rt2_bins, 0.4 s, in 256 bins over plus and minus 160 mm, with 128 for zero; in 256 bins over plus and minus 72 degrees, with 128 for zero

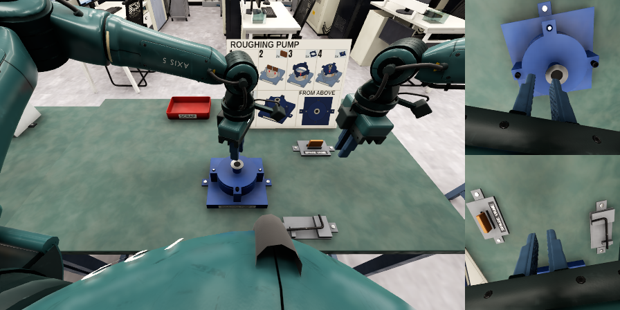R 466 -200 145, 0 0 -100, -99 -17 0, 14. L 439 58 117, -2 0 -100, -97 22 2, 22. Base. Head 10 49. Camera 106 13 487, 65 11 -75, 17 -99 0

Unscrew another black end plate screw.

0 128 128 128 128 128 128 222 152 131 127 127 127 47 204 128 128 128 128 128
